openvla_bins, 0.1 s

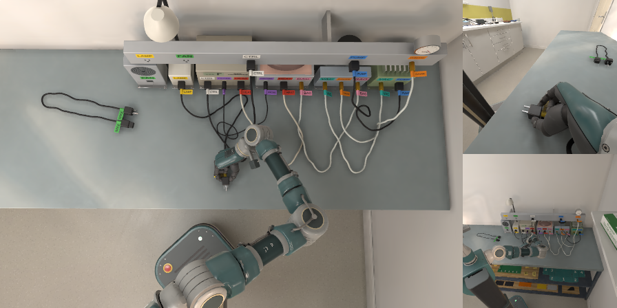R -20 88 1264, -2 69 72, -100 1 -3, 9, tips 15 30 124, 15 65 125, 6 44 71, -10 40 64, -21 39 58. Base. Camera 2125, 0 -13 -99

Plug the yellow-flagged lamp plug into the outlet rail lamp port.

128 127 122 128 128 128 0 128 128 128 128 128 128 128 128 127 128 128 128 128 128 127 128 128 128
